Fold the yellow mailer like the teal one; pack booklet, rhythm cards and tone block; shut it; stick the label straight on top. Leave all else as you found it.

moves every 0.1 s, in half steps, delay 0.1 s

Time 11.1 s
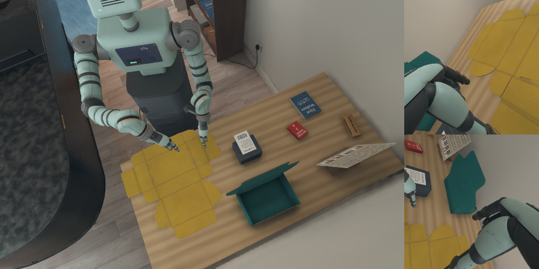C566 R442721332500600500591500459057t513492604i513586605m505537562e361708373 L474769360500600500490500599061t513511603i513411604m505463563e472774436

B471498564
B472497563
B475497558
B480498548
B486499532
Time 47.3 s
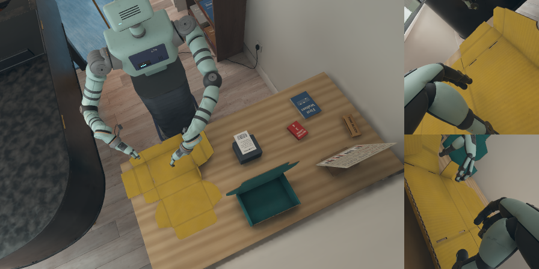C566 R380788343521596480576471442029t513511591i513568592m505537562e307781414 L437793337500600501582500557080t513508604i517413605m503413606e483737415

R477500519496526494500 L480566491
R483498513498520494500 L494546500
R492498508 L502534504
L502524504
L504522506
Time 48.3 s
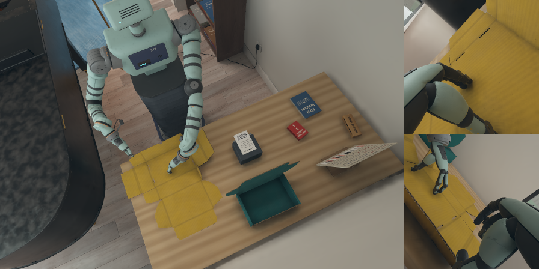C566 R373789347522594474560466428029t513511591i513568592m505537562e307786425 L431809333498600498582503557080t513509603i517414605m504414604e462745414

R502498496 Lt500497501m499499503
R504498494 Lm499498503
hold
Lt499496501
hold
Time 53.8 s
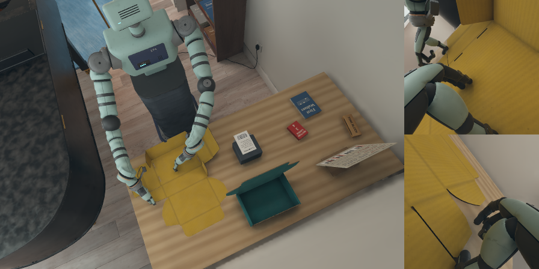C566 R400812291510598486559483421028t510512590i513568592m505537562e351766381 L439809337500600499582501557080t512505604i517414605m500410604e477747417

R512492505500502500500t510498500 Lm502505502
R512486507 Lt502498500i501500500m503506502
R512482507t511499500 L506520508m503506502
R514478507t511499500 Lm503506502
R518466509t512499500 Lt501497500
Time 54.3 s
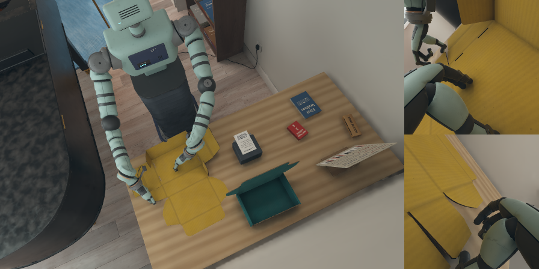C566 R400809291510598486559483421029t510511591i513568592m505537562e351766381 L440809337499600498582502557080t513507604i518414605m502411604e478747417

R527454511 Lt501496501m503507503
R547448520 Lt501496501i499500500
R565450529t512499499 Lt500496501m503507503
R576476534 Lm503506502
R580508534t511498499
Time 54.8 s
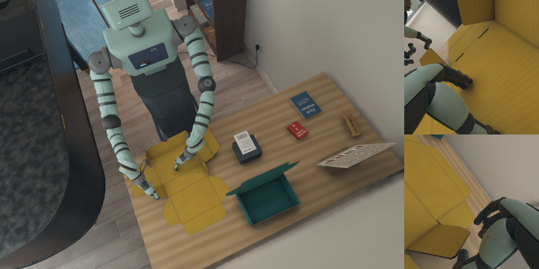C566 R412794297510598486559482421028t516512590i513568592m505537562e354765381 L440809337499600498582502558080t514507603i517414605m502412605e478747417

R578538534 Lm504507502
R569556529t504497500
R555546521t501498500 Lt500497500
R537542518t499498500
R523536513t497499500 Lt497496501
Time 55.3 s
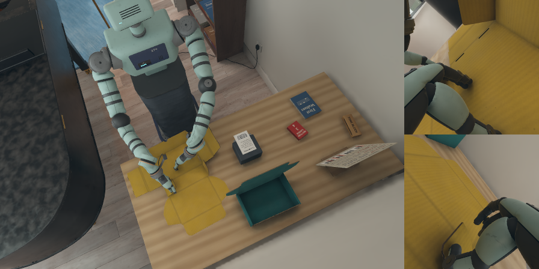C566 R428804304510599486559483421031t524510590i513568592m505537562e363768384 L440809337498600498582502558080t515507603i517414605m506414605e478747417

R512524505t496499500
R494492496t496499500 Lt497496501m500506502
R477458489t496500500
R457448480t496500499 Lt496495500
R445456475t494501499 Lm500505502
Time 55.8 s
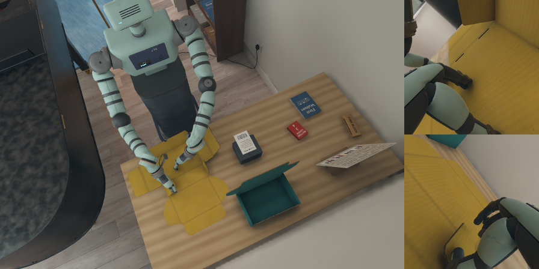C566 R427802303510598486559482421031t518509591i513568592m505537562e363768385 L440809337498600498582503558080t514507603i517414605m505414605e478747417

R447474473t495501500 Lm500505502
R453488476t497501500 Lt496495501
R463498480 Lm500505502
R469502486500498500500 Lm499505502
R456498492500486500500 Lt496495501
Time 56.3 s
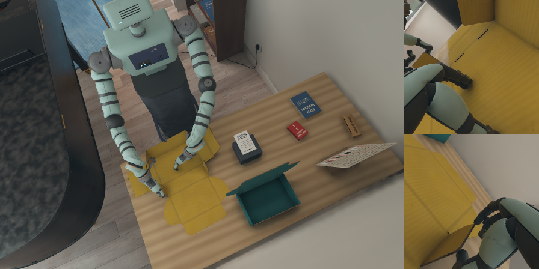C566 R414797297510598486559482421030t513510591i513568592m505537562e356767382 L440809337498600498582502558080t514507603i517414605m504414605e478747417

R442492495500476500500
R428498501500482502500
R424506508500492504500 Lt496496500
R421514514500498504500
R419520518498500504500 Lm500504502
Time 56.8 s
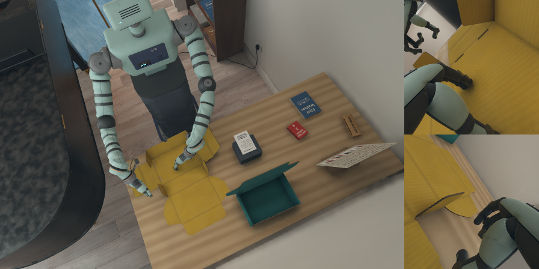C566 R396797298510599486569483430030t513510591i513568592m505537562e343768382 L440809337498600498582503557080t513507604i517414605m504414605e478747417

R419526518498498504500 Lt496496500
R427528515500498504500
R458520508 Lm500504502
R486506501
Lt496496500
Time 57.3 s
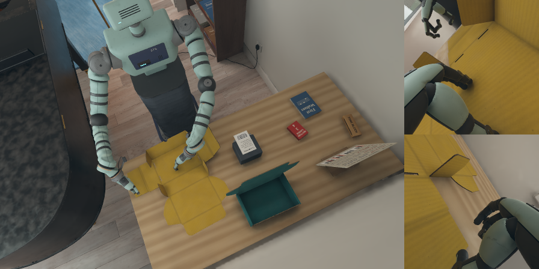C566 R378803302508599485570484431030t513510591i513568592m505537562e329773389 L440809337498600498582502557080t513506603i517414605m504414605e478747417

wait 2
Lt496496501m499503502
R502502500
Lm499503501
R502502498
Lt497496500
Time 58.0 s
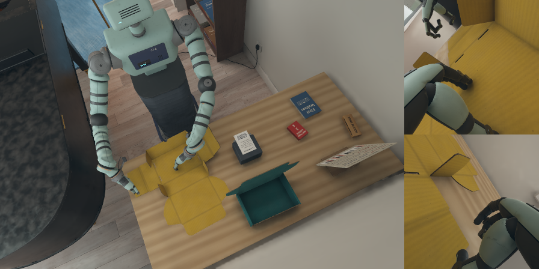C566 R378803302508599485570484430030t513510591i513568592m505537562e329773389 L439809337498600498582502557080t512506604i517414605m503414605e478747417

Lm500502502
Lm500501502
R488510497500498500500
R462532494500494500500
R458542492500492502500
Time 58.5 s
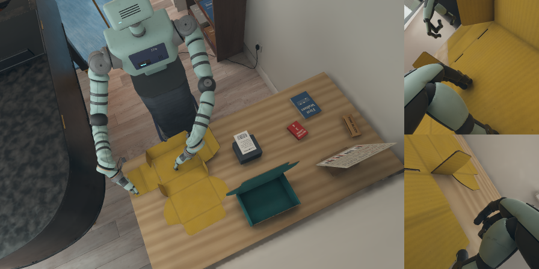C566 R376805302508599485571484431030t513510591i513568592m505537562e329773389 L440809337499600498582502557079t513506604i517414605m503413605e478747417

R478540495
R498528500
R510514502 Lt498497500
R514508505
R516506505
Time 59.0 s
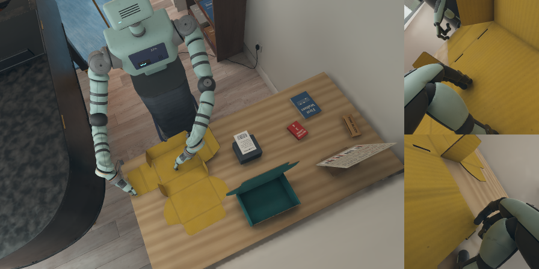C566 R373812302508599485573484434029t511511591i513568592m505537562e328774390 L440809337499600498582502557079t512505604i517414605m503413605e477747417

R514504505
R510500504t503499500
R508496504 Lm500502502
R508490502
R508484502t506499500 Lt498496501
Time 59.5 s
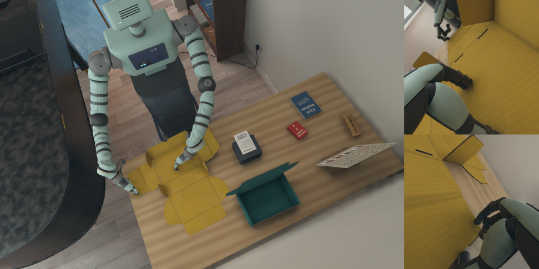C566 R375812302507599485573485434029t510511591i513568592m505537562e329774391 L440809337499600498582502557080t513506603i517414605m504414605e478747417

R510480504t506500500
R512476505t507500500
R516468507t508500500 Lm500500502
R521462511e504502500 Lt498496500
R531458514t509500499 Lm499499502
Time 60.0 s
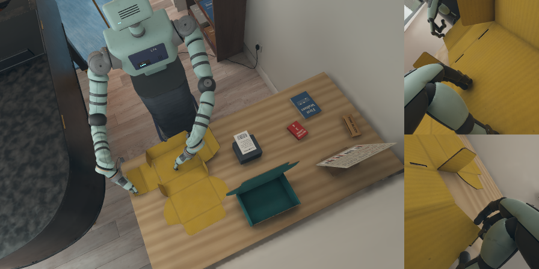C566 R376805303507599485573484434030t510510591i513568592m505537562e327773390 L439809337498600498582503557080t513507604i517414605m504415605e478747417

R537460518
R543468520t510500499 Lt498496501
R525486513t510499499 Lt498496501
R486512501t510499499
R454528500500502498500
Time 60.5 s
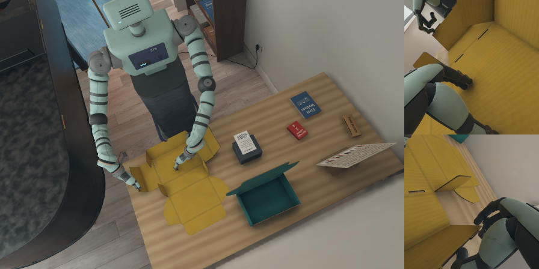C566 R382797307507599485574485434028t517512590i513568592m505537562e329773389 L440809337498600498582503557079t512506604i517414605m503414606e478747417

R443526509t504498499 Lm500499501
R448518534t502498500 Lt498497500
R461510560t501498500i500498499
R473510569496502494500t499498500i499497499 Lm499499501
R479512559487506485500t498499499
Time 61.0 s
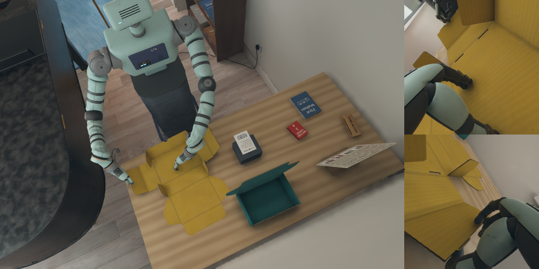C566 R369803316509598484573483434031t520510591i513569591m505537562e318777399 L440809337499600498582502557079t513506604i517414605m504413605e478747417

R486520543481508481500t497499500e488546584
R499534530483508481500t494501500
R508534508489506487500t494501500
R515516483i500501500 Lt499498500
R517494477
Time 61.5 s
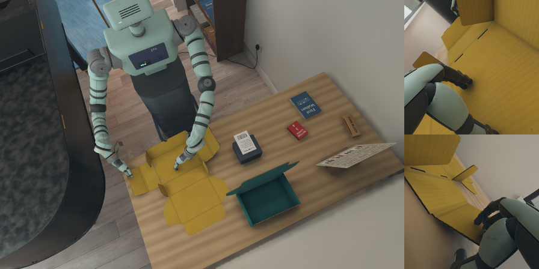C566 R368809324521593470565464433029t514510591i513568591m505537562e315787417 L440809337499600498582502557079t512505604i517414605m503413605e478747417

R513476489
R514456501
R522438509500498500500 Lt499497501
R533428514500494500500t501497501i500502501
R547424514502488500500e506484466
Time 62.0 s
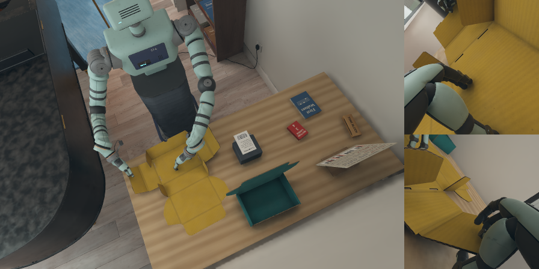C566 R373798323521593470565464434030t513510591i513568591m505537562e316786413 L440809337499600498582502557080t513506604i517414605m503414605e478747417

R561426517502484500500t501494504i500505505e514482459
R571432517500484500500t501495504e522482457 Lt499497500
R577442520502484500500t500493506i500505506e528484457
R583454524502484500500t500494505i500503504e536488460
R585468528502486500500t500494506i500505506e540492468 Le490500498
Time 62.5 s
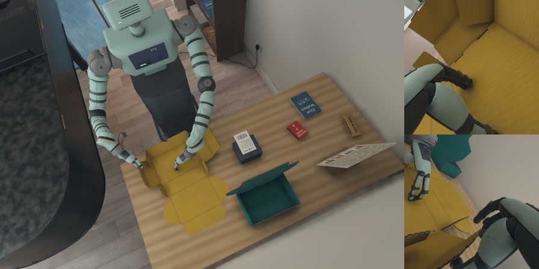C566 R391780328525593474574465443042t513501597i513575597m505537562e320781402 L440809337499600498582502557079t513506604i517414605m503414605e477747417

R585480530500486500500t500497506e543496476
R547488512i500504505e527498485
R483492481500502500500t502501504i500501504e494494494 Lt499497500m499499502
R438502459500510498500t502503503i500504503
R426514452500512498500
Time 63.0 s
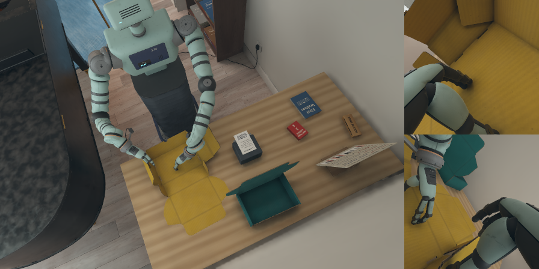C566 R400776330526593475578465448052t512495604i513581605m505537562e327779396 L440809337499600498582502557079t513505604i517414605m504413605e478746416

R432516457500512500500t503503501i500504499 Lt499498500
R444514463500508500500t502500500i500503499
R461488472500506500500
R479448485t499495499e491476480
R492440494t499495499
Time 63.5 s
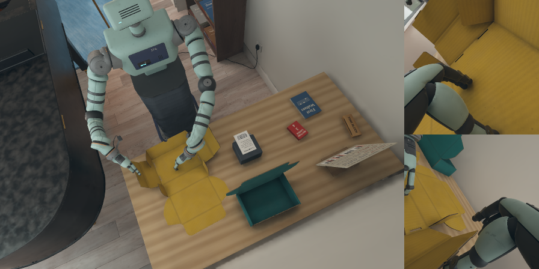C566 R385776321524593474573464441052t514496605i513585605m505537562e319777398 L440809337498600498582502557079t513506603i517414605m504413606e478746417

R498468498 Lm498500501
hold
hold
hold
R502500498
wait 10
Lt500497501
hold
hold
Lm499499501
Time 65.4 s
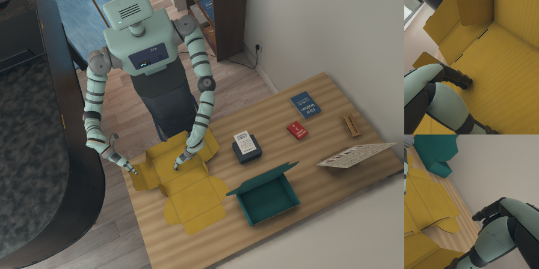C566 R384770320524593474573464441057t513492604i513585605m505537562e318773394 L440809337499600498582502557080t513506604i517414605m503414605e478746417

hold
L502520506 B501500500
L498520510 B503501500
L491520516 B507503500
L489520520 B509504500
L489520520 B510504500
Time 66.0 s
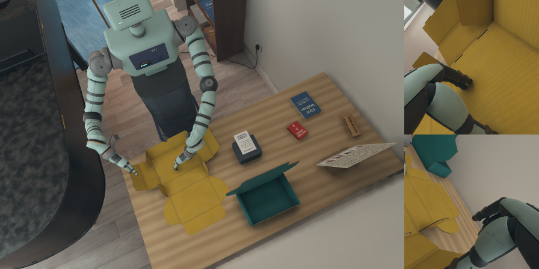C566 R385769319524593473573464441057t513492604i513585605m505537562e319773393 L439809337499600498582502557080t512506604i517414605m503414605e480746416

L489520520t501497500 B510504500
L489520518 B509504500
L495520512 B506502500
L500520508t500497501
hold
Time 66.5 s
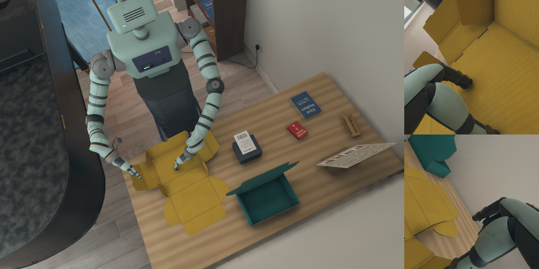C566 R389770315524593474573465441057t513492604i513585605m505537562e323773390 L440809337499600499582502557080t514506603i517414605m504413605e488746413

hold
hold
hold
L502500500500500500500t500497500m499498502
Rt500499500i501503499m500500506
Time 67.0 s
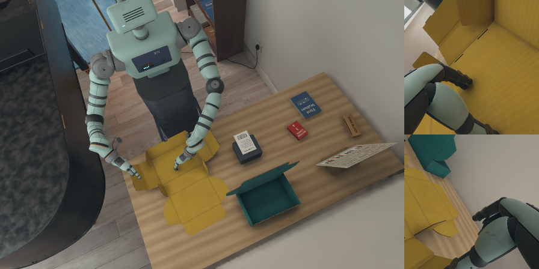C566 R389770315524593474573465441057t513492604i513585605m505537562e323773389 L440809337498600498582502557079t513505604i517414605m503413606e488746413

Ri503503499m499505521 Lt500498500
Rt500498499i504504499m498525538
Ri504504499m498547537 Lt500498501m500500499
Rm499544523
Rm500528507
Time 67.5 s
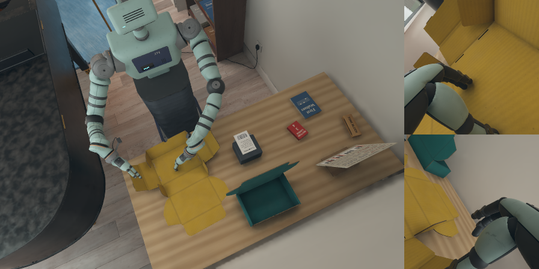C566 R389770315524593474573464441074t513490603i517587605m503566604e323773390 L440809337498600498582503557078t513504604i517414605m503412606e489746414

Rm501515499 Lt501499500m501501499
hold
hold
L502500504
hold
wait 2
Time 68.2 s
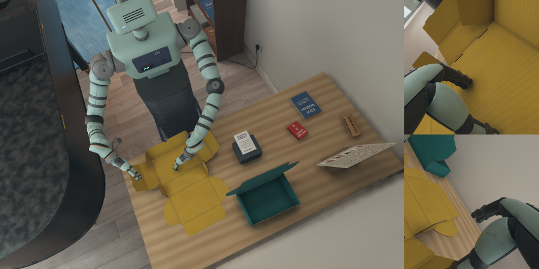C566 R389770315524593474573464441081t513490603i517588605m504589605e323773390 L440809337499600499582502557078t513504604i517414605m504413605e488745413

Lm500501501
R502498502500498500500t500507502i500497501m500497501
R506500502498488504500t500514502i500492501m500491501 L502506504
R510504502494476510500t500517501i500488500m500487500 L502512504
R510506502493468514500i500491500m500489500 L502516504t501499500
R512508501493466514500t500510500m500489500 L502520504
R514508499493468512500t500511500i501494499m500488500 L502522504
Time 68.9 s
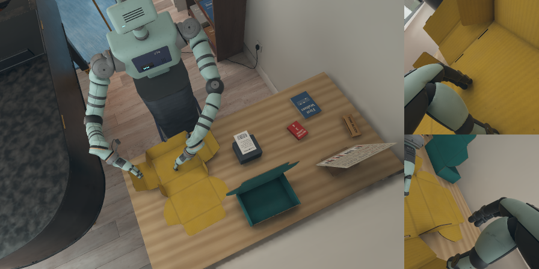C566 R390771316523594474583468455059t513505605i517576606m504577605e322771387 L439809337499600498582502557078t513504604i517414605m504414605e487746413

R512508499493468512500t500510500i500491500m500488500
R512508501493468514500t500506500i500490500m500488500
R512506501493468514500t500504500i500489500m500495500 Lt502499500
R512506501493468512500t500503500i500495500m500495500
R514506499493468512500i500494500 Lm499499501
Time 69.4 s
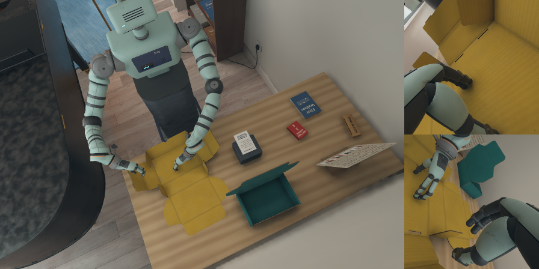C566 R393773316519595474596477485035t513516605i518565606m504562606e325766382 L439809337499600498582502557078t513505604i517414605m504414605e487746413

R514508499493468512500t500499500i500498500m500499500 Lt502498500
R512508501493466514500t500507499i500493499m500497499e525488481
R512506501493466514500t500501500i500498500m499499500
R514506499493468512500t500506499i500495499m500498499
R516510497493470512500t500499500i500501500m499500500
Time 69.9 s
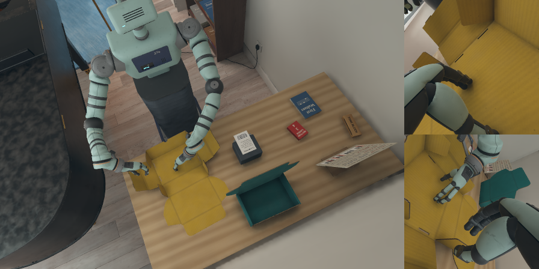C566 R396776316516595474598488518025t513521604i518557605m504558605e330762377 L439809337499600498582502557079t513505603i517414605m504414605e487746413

R520514491493470514500
R535520478496478510500 Lm499499501
R548528464498490504500m500501500
R560534453
R567538447t500501500i500498500m501498500
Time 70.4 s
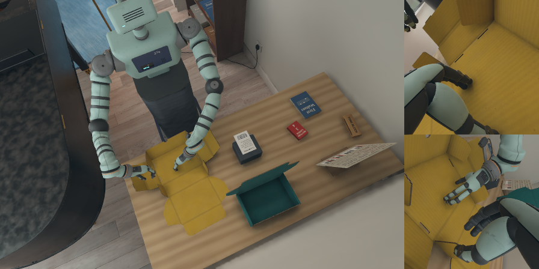C566 R404781311514595473592498540026t513520604i518558605m503558605e342758371 L439809337499600498582502557079t513505603i517414605m504414605e487746413

R546550464t500503500m500499500 Lm499498501
R519556489t501511498i500493498m500497499
R502548498t500503500i500497500m500497500
R498534500t500504499i500497499m500498500
R500518500t501512496i500492498m500495499
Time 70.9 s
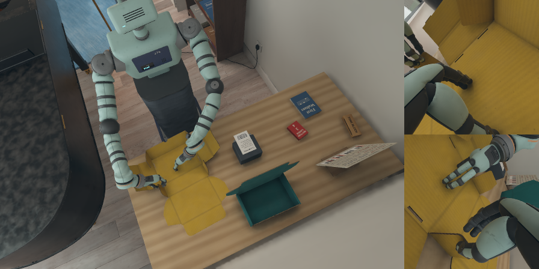C566 R413794304514595473592498540016t514527603i518553604m503556604e357755369 L439809337499600498582502557079t513505603i517414605m504413605e487746413

Rt499499501i500500501m500498501
Rt500506499i500497500m500498500
Rt501509497i500494498m500496499
Rt502520492i499486495m500492497
Rt499497502i500500501m500497500
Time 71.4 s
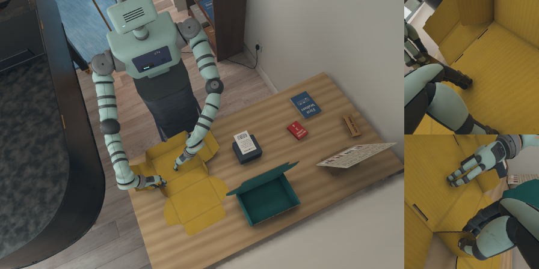C566 R413797304514595472592498540005t514533602i518549604m503552605e357756370 L439809337499600498582502557079t513505603i517414605m504414605e487746413

Rt499490503i500506502m500498502 Lt503499500
Rt500501500i500499500m500501501
Rt502517493i500488496m501494498
Rt504528486i499481491m501491495 Lm499498502
Rt503523488i499484492
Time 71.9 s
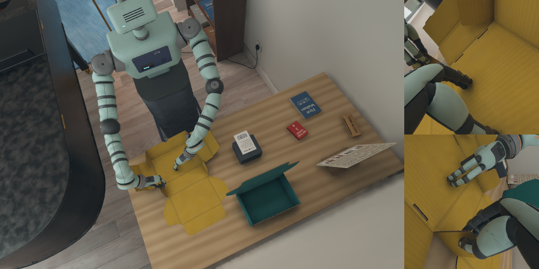C566 R413797304514595472592498540001t513534602i518547604m503548605e357756370 L439809337499600498582502557079t513505603i517414605m504413605e487746413

Rm500492496
R498496506
R495494512t503522488 L502522504
R493494516 Lm498497500
R493494522
